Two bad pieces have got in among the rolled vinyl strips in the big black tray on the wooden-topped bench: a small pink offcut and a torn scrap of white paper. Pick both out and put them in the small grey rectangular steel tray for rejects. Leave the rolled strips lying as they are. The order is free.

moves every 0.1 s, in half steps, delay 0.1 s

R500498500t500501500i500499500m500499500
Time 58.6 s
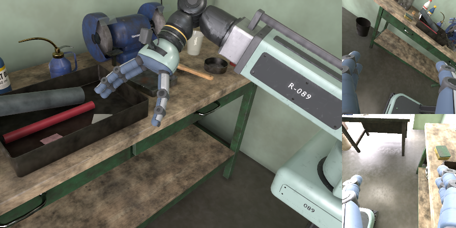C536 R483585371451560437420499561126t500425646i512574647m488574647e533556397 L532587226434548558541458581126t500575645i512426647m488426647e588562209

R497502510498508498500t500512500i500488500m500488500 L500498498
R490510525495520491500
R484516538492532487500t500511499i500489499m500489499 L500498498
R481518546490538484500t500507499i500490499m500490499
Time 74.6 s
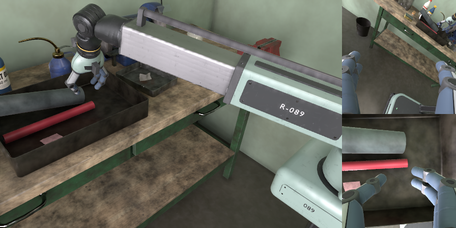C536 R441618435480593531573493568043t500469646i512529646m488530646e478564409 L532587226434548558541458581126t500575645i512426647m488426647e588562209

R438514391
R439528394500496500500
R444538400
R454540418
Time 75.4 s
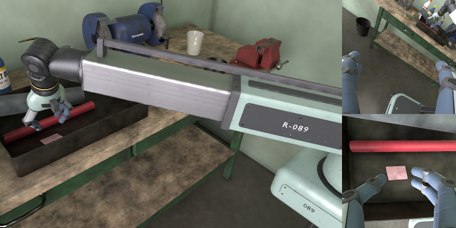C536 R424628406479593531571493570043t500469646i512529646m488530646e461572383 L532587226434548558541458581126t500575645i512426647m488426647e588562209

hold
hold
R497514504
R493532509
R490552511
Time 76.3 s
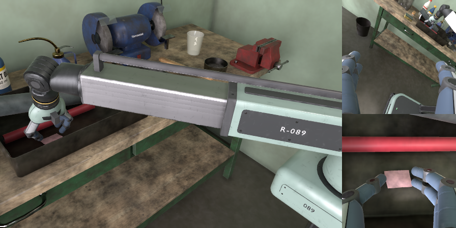C536 R422639408479593530571493570043t500469646i512529646m488530646e459581384 L532587226434548558541458581126t500575645i512426647m488426647e588562209

R502516500t500505500i500496500m500495500
R502506498502500500500
Rt500505500
R500504500502500498500t500505500i500496500m500495500
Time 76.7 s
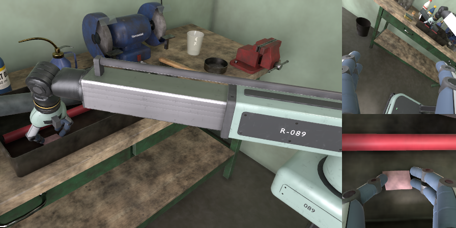C536 R422641408478593531571493570037t500472646i512526646m488527646e459584384 L532587226434548558541458581126t500575645i512426647m488426647e588562209

R500504500503500496500t500505500i500496500m500495500
Rt500505500
R500504498503500496500t500505500i500496500m500495500
R502504500505500497500t500505500i500496500m500495500
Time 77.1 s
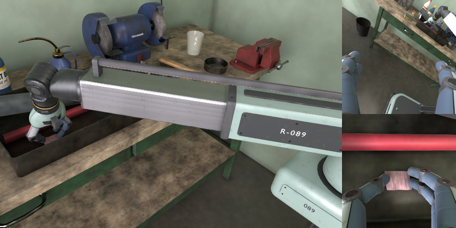C536 R421641408479592532571492570029t500476645i512523646m488523646e459584384 L532587226434548558541458581126t500575645i512426647m488426647e588562209

R502504500505500495500t500505500m500495500
R504504499505500495500t500505500i500496500m500495500
R504504499505500495500t500505500i500496500m500495500
Rt500504500m500495500
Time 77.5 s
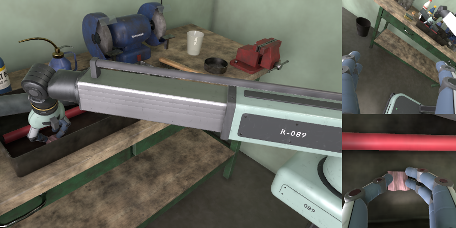C536 R422641408481592534570488570019t500481645i512518646m488518647e458585382 L532587226434548558541458581126t500575645i512426647m488426647e588562209

Rt500504500i500496500m500495500
Rt500504501i500496501m500495500
Rt500504501m500495500
Rt500504500i500496500m500495500
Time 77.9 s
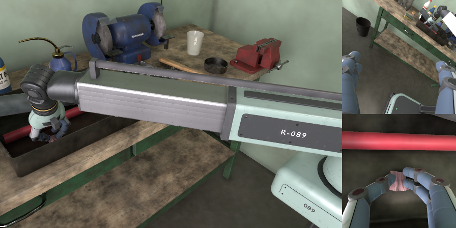C536 R422641408482592535570486570010t500487646i512514647m488515647e458585382 L532587226434548558541458581126t500575645i512426647m488426647e588562209

Rt500506500i500494500m500494500
Rt500506500i500494500
R499502496t500505500i500495500m500493500
R499492496t500506500i500494500m500493499
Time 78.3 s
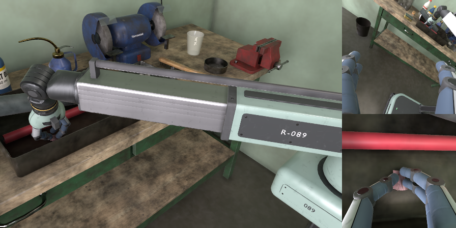C536 R422641408483592536570486570001t500492646i512509647m488513648e457585382 L532587226434548558541458581126t500575645i512426647m488426647e588562209

R498478498t500506500i500494500m500492499
R502454502i500494500m500492499
R507434507i500494499m500494499
R510430512m500494500
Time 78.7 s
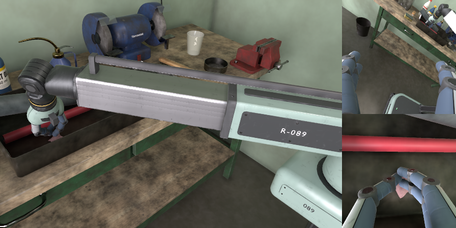C536 R422636408482592535570486570000t500496647i512505648m488506647e457582382 L532587226434548558541458581126t500575645i512426647m488426647e588562208

R510440514t500506497m500497498
R509462509t500509495i500493496m500495497
Rt500499499i500500499m500499499
R502494500t500498499
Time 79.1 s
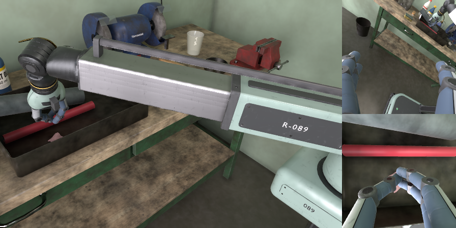C536 R424627410482592535570487570000t500497646i512504648m488505647e459573384 L532587226434548558541458581126t500575645i512426647m488426647e588562209

Ri500500499
hold
Rt500501499i500499499m500499499
Rt500502499m500498499
Rt500503499i500498499
hold
hold
hold
Rt500502499
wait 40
R500500498500490500500t500500499i500501500m500501500
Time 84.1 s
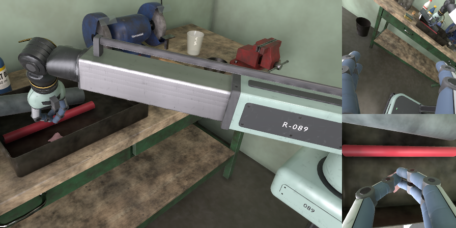C536 R424627410482592535570487570000t500495645i512504646m488504647e459572384 L532587226434548558541458581126t500575645i512426647m488426647e588562209

R502502498498480500500t500490501i500510501m500510501
R502504498496474499500t500478501i500520501m500519501
R504504499496472499500t500475500i500525500m500525500
R503504496496472499500
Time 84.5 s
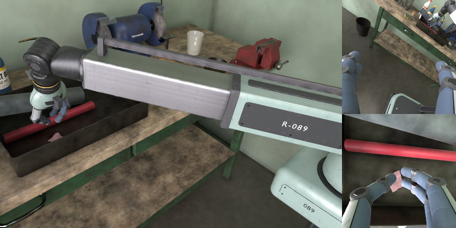C536 R424628410479592532561487578016t500482646i512515647m488515647e461573385 L532587226434548558541458581126t500575645i512426647m488426647e588562209

R503502496496472497500
R503502496494472497500t500496500
R502502498494472499500
R502504498496472499500
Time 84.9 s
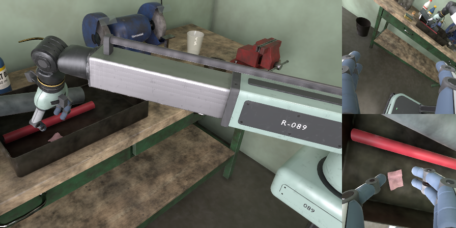C536 R424629409475594525547489588044t500468645i512530647m488530647e463573388 L532587226434548558541458581126t500575645i512426647m488426647e588562209

R502504498496472499500
R502504498496472499500
R502504498496472499500
R503504496496474499500
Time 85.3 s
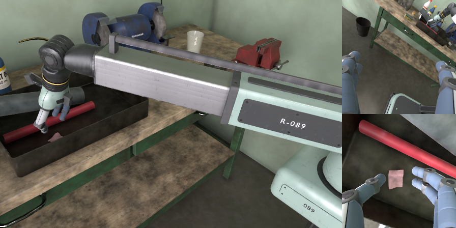C536 R424630409472594518530491595045t500468646i512531647m488531647e466574391 L532587226434548558541458581126t500575645i512426647m488426647e588562209

R501504496496474497500
hold
R500500498498492500500
hold
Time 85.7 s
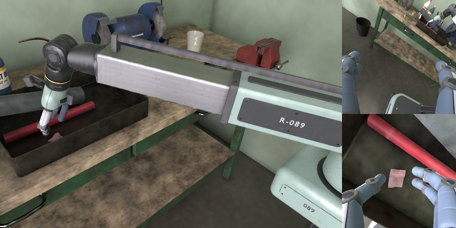C536 R424631409471595512517493598045t500468646i512531647m488531647e466574394 L532587226434548558541458581126t500575645i512426647m488426647e588562209

hold
hold
R498512500500498500500
R494526501500496500500
R491542503500494498500
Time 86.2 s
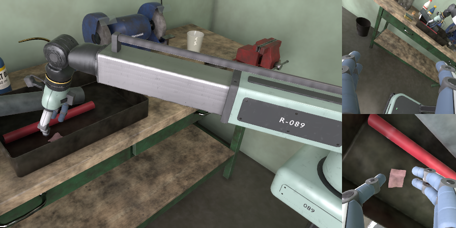C536 R424632409470595512517493598045t500468646i512531647m488531647e466575394 L532587226434548558541458581126t500575645i512426647m488426647e588562209

R494544501502494498500
R496538499
R500526498500498500500
R500512500
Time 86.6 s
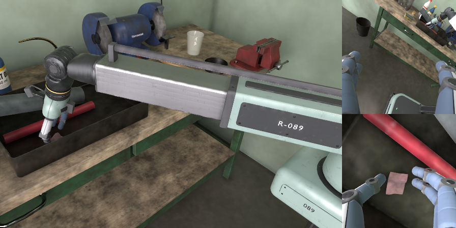C536 R423640409471595511513492599045t500468646i512531647m488531647e465582395 L532587226434548558541458581126t500575645i512426647m488426647e588562209

hold
hold
Rt500505500i500495500m500495500
hold
Rt500505500i500495500m500494500
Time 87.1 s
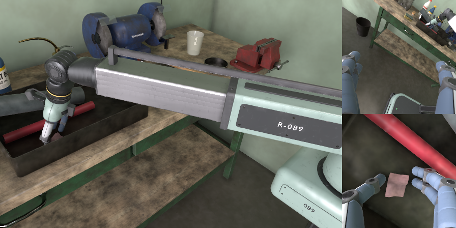C536 R423641409471595511513493599044t500468646i512530647m488530647e465583395 L532587226434548558541458581126t500575645i512426647m488426647e588562209

Rt500505500i500495500m500494500
Rt500505500i500495500m500495500
Rt500502500i500498500m500498500
Rt500504499i500497499m500497499
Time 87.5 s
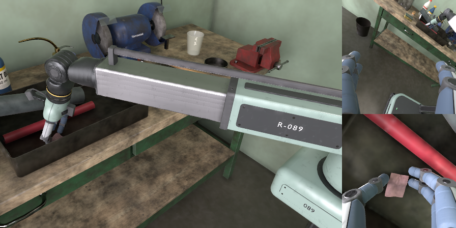C536 R423641409471595511513493599031t500475646i512524647m488523647e465583395 L532587226434548558541458581126t500575645i512426647m488426647e588562209

R500498498t500504499i500497499m500497499
hold
hold
Rm500498500
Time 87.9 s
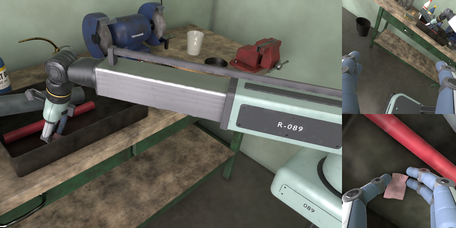C536 R423641409471595511513493599024t500479645i512520646m488520646e465583395 L532587226434548558541458581126t500575645i512426647m488426647e588562209

Rt500501500i500499500
R502496500
R502486500t500501500i500499500
R502470500
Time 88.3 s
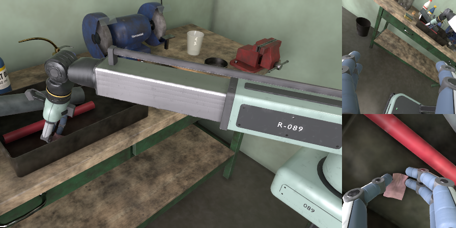C536 R423641409471595511513493599022t500480645i512519646m488519646e465583395 L532587226434548558541458581126t500575645i512426647m488426647e588562209

R504450503
R505434507t500498501i500502501m500502501
R508430511
R510440514
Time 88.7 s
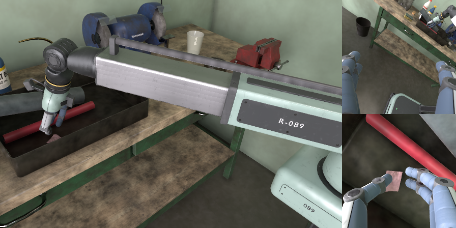C536 R423632410471595511513493599023t500479645i512520646m488519646e465577396 L532587226434548558541458581126t500575645i512426647m488426647e588562209

R509460509
Rm500501500
hold
R500498500
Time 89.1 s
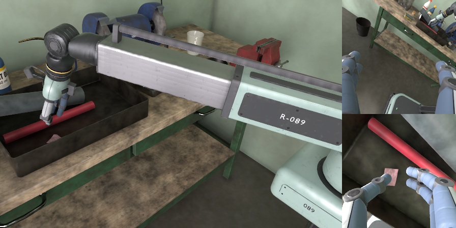C536 R424626411471595511513493599025t500478646i512521647m488521647e466570397 L532587226434548558541458581126t500575645i512426647m488426647e588562209

hold
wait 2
R502516488500512498500t500503499i500498499m500497499
R503534478501524494500t500511496i500492497m500491497
R505552470501534492500t500504499i500497499m500497499
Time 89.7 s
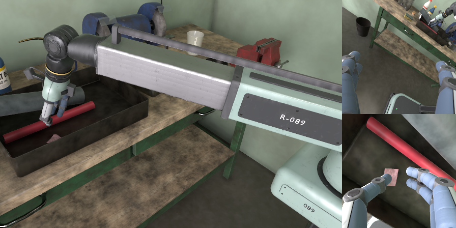C536 R425628411472595512517493598023t500480645i512520646m488520647e466571397 L532587226434548558541458581126t500575645i512426647m488426647e588562209

R502558472502536490500t500511496i500492498m500491497
R503558482499528492500t500500501i500500501m500500501
R502550490499518496500t500508498i500494499m500494499
R501534496500508498500t500494503i500503502m500504502
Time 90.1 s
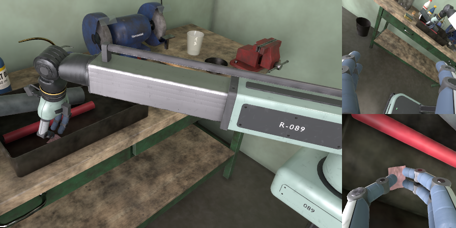C536 R425638407480597517535491593009t500488643i512514645m488514645e462579390 L532587226434548558541458581126t500575645i512426647m488426647e588562209

R502518498
R509506507498500498500
R518502517495500495500t500496501
R526504528493500491500t500496501m500504501
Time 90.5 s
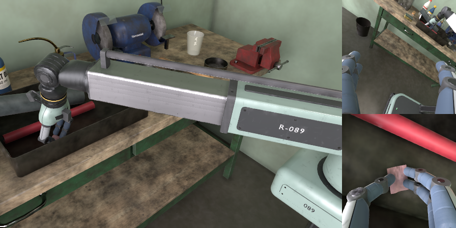C536 R426642407481597517537491592014t500484645i512516646m488515646e462582390 L532587226434548558541458581126t500575645i512426647m488426647e588562209

R533504537494496489500t500496501m500503501
R538504542492484489500m500503501
R540504544490472486500
R542506543492464487500t500499501m500500501
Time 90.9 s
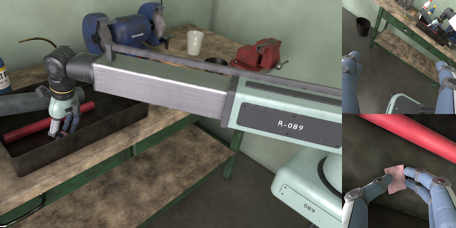C536 R431642413486598511532494595019t500481645i512517647m488518647e463582397 L532587226434548558541458581126t500575645i512426647m488426647e588562209

R540506543494460487500m500499500
R541506539496458489500t500501500i500498500m500498500
R539506538496456489500t500505499i500495499m500496499
R537506536498456490500t500506498m500495498
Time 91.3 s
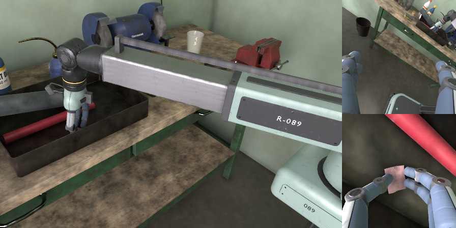C536 R438642420491600504508497600017t500482645i512516647m488516646e467581407 L532587226434548558541458581126t500575645i512426647m488426647e588562209

R532504531498456490500t500504499m500497499
R526504526499456492500t500497501i500501500m500502501
R523502522501456494500t500496502
R518502517501458496500
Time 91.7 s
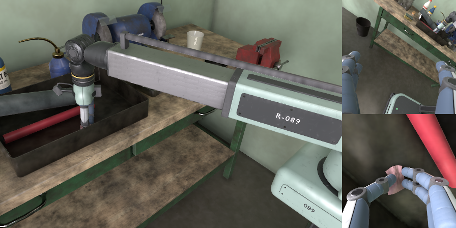C536 R444642425496600501481498598009t500486643i512513646m488513645e469581414 L532587226434548558541458581126t500575645i512426647m488426647e588562209

R512502512501462496500
R507494507500474498500
R504484503
R502472500t500495501i500503500m500504500
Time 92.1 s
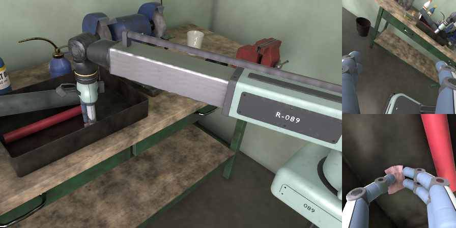C536 R446642427498600500462499592013t500484645i512514646m488515646e470581416 L532587226434548558541458581126t500575645i512426647m488426647e588562209

R502464500500506500500t500491501i500509501m500509501
R500470500500542500500t500489500i500513500m500512500
R500484500498584500500t500491500i500511500m500510500
R500494498498614500500i500507500
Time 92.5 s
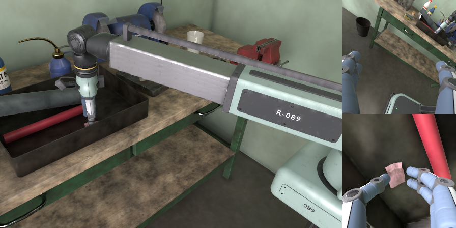C536 R446637427498600501475499597031t500475646i512523647m488523647e470577416 L532587226434548558541458581126t500575645i512426647m488426647e588562209

R500498498498624502500
R502498498498626502500
R502498498498626502500
R502498500498628500500
